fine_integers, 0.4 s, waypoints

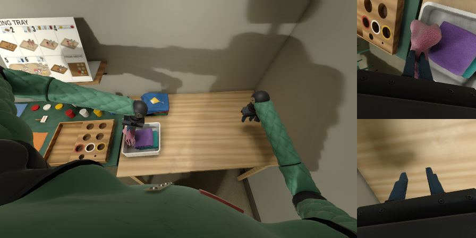R 716 -307 914, 2 -7 -100, -34 94 -8, 39. L 458 397 950, -16 45 -88, 30 -83 -48, 8. Base. Camera 131 18 1678, 53 13 -84, 23 -97 0
71604,-30681,91438,-5410,30800,-1162,3942,45819,39722,95032,-26111,-4549,1130,776,0,0,0

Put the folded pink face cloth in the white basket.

71610,-30706,91407,-5410,30799,-1163,3942,48382,32513,89271,-25484,-4415,1289,475,1,-1,-1
